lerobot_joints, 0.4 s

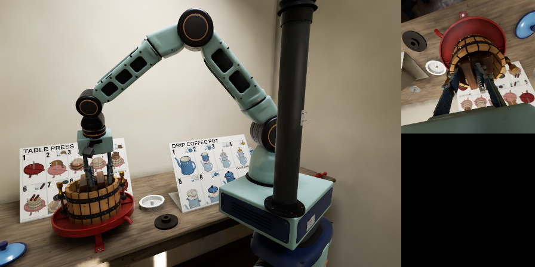R joints -53 33 -5 94 -21 46 79, 463 372 197, 33 -10 -94, 27 96 -1, 44. Torso joints 389. Base. Camera -274 579 481, 72 -67 -19, -68 -73 -1
{"j1.pos": -53.2, "j2.pos": 33.5, "j3.pos": -5.1, "j4.pos": 93.9, "j5.pos": -21.4, "j6.pos": 46.4, "j7.pos": 78.8, "grip.pos": 32, "t1.pos": 389.0, "forward.pos": 0.0, "left.pos": 0.0, "turn_left.pos": 0.0}

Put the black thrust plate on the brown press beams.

{"j1.pos": -54.0, "j2.pos": 29.4, "j3.pos": -4.5, "j4.pos": 92.7, "j5.pos": -20.6, "j6.pos": 51.8, "j7.pos": 77.8, "grip.pos": 42, "t1.pos": 389.0, "forward.pos": 0.0, "left.pos": 0.0, "turn_left.pos": 0.0}
